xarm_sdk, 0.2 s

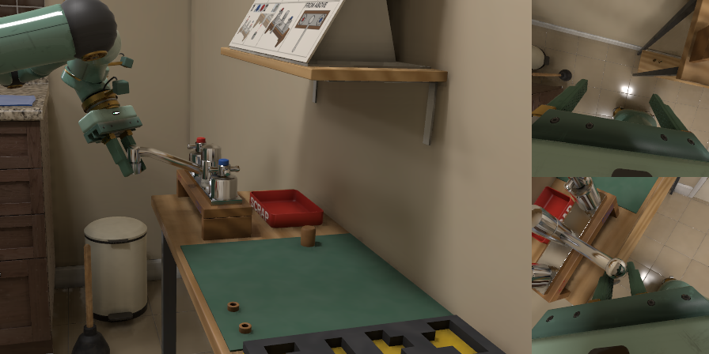R 486 -32 99, 39 -42 -82, -74 -68 0, 25. L 473 309 119, 34 0 -94, 0 -100 0, 110. Base. Camera 390 -1170 385, 30 92 -25, 95 -29 4
right.set_servo_cartesian([485.8, -31.9, 99.1, 179.9, -35.1, -47.4])
right.set_gripper_position(192)
left.set_servo_cartesian([473.2, 309.0, 119.4, 179.8, -20.0, -0.2])
left.set_gripper_position(850)
base.move(0.0, 0.0, 0.0)

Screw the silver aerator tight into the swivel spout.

right.set_servo_cartesian([484.6, -34.6, 99.7, 179.9, -34.6, -18.9])
right.set_gripper_position(0)
left.set_servo_cartesian([473.4, 308.4, 119.6, 179.9, -20.0, -0.2])
